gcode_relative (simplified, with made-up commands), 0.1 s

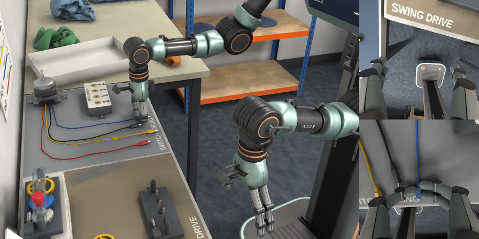R 541 -325 3, -1 0 -100, -20 -98 0, 4, tips 0 -12 130, 12 9 130, -12 10 131. L 506 188 68, 0 0 -100, 0 -100 0, 126, tips 0 75 145, 12 -74 147, -12 -74 147. Base. Camera 932 680 724, -39 -73 -56, -89 46 1

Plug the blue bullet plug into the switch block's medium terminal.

T1 G91 G1 X0.1 Y-0.1 Z0.9 A-0.1 B-0.4 C0.0 S0.0
T1 M100 (thumb) 0.0 1.0 0.1
T1 M100 (index) 0.0 -1.1 -0.9
